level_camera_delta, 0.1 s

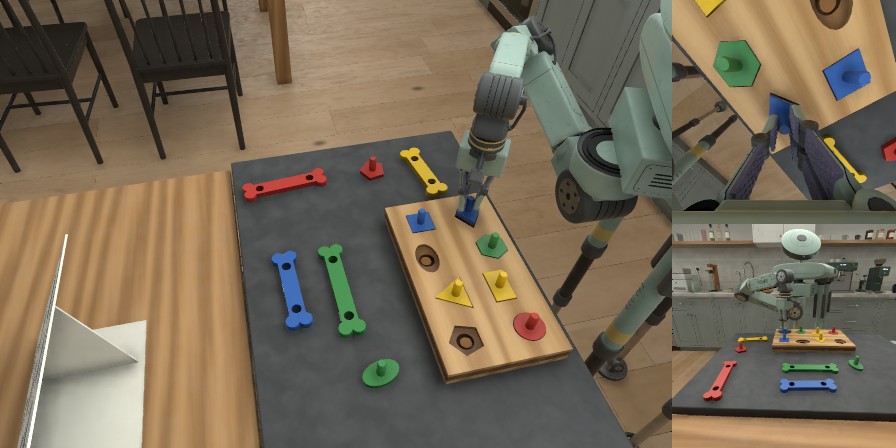R 261 739 711, 0 100 0, -94 0 35, 14. Base. Camera 822, -1 75 66, 100 1 0

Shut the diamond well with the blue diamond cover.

R500501500500500500494 B500500500
